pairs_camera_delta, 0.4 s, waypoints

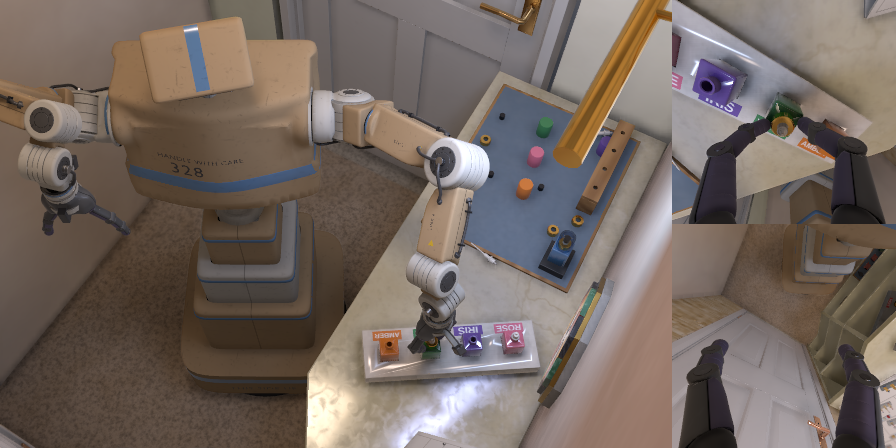R -479 11 1551, 2 47 88, 100 0 -2, 126, tips 0 -74 146, 0 74 147. L 203 250 1721, 2 47 88, -81 52 -26, 31, tips 0 24 146, 0 -24 146. Base. Camera 2571, -2 -47 -88

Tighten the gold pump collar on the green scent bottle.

R: index index_x=+0 index_y=+0 index_z=+0 | L: position x=+0 y=-1 z=+0 rotation rx=-1.0 ry=-23.3 rz=-43.7 grip=+1 thumb thumb_x=+0 thumb_y=+1 thumb_z=+1 index index_x=+0 index_y=-1 index_z=+0
